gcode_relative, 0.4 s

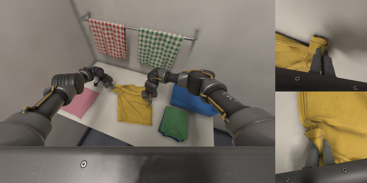R 529 -82 28, 2 5 -100, -16 99 4, 10. L 648 209 41, 0 -40 -92, 96 25 -11, 4. Base. Head 0 56. Camera 121 0 758, 56 0 -83, 0 -100 0

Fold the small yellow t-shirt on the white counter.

T1 G91 G1 X0.0 Y0.1 Z1.7 A0.0 B0.0 C0.0 S6.5
T2 G91 G1 X0.0 Y0.0 Z0.0 A0.0 B0.0 C0.0 S2.9
